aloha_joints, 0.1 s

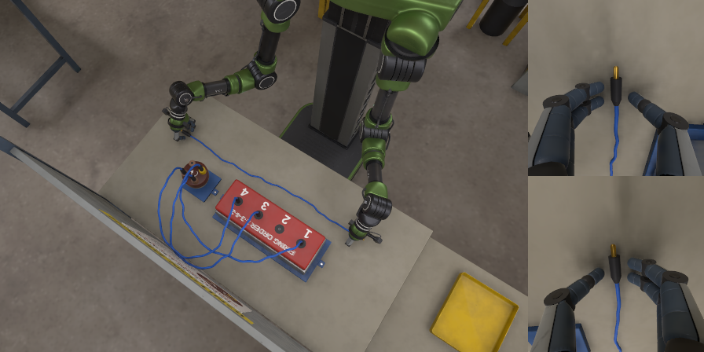R joints 29 7 107 -161 81 -29, 505 -416 839, -3 0 -100, -100 -4 3, 32, tips 0 -25 146, 12 24 147, -12 23 147. L joints 27 2 113 -161 82 -28, 478 391 839, -4 1 -100, 100 -7 -4, 33, tips 0 26 146, 12 -25 147, -12 -24 147. Torso joints 586. Base. Camera 839 330 2313, -23 -23 -95, -57 82 -6
[0.477, 0.034, 1.976, -2.818, 1.429, -0.497, 0.26, 0.000, 0.026, 0.146, 0.012, -0.025, 0.147, -0.012, -0.024, 0.147, 0.504, 0.118, 1.873, -2.808, 1.405, -0.501, 0.25, 0.000, -0.025, 0.146, 0.012, 0.024, 0.147, -0.012, 0.023, 0.147, 0.586, 0.000, 0.000, 0.000]

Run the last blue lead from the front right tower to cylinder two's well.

[0.476, 0.031, 1.966, -2.818, 1.417, -0.501, 0.19, 0.000, 0.021, 0.146, 0.012, -0.020, 0.147, -0.012, -0.018, 0.147, 0.504, 0.116, 1.865, -2.809, 1.396, -0.505, 0.17, 0.000, -0.020, 0.146, 0.012, 0.018, 0.147, -0.012, 0.017, 0.147, 0.586, 0.000, 0.000, 0.000]
